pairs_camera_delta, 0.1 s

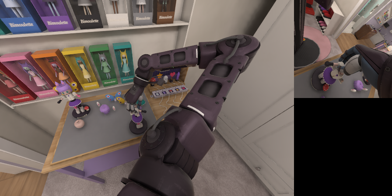R -49 50 454, 2 71 70, -67 54 -52, 12, tips 12 27 104, 20 51 105, 5 52 105, -8 36 47, -18 35 43. Base. Head -68 43. Camera 1357, -1 -71 -70

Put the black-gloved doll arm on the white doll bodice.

position x=+5 y=+11 z=+7 rotation rx=-0.1 ry=-0.4 rz=-0.2 grip=-12 thumb thumb_x=+1 thumb_y=+12 thumb_z=-4 index index_x=-1 index_y=-4 index_z=-1 middle middle_x=+0 middle_y=-5 middle_z=-2 ring ring_x=+0 ring_y=+0 ring_z=+0 little little_x=+1 little_y=-1 little_z=+1 | base forward=+0 left=+0 turn_left=+0.0
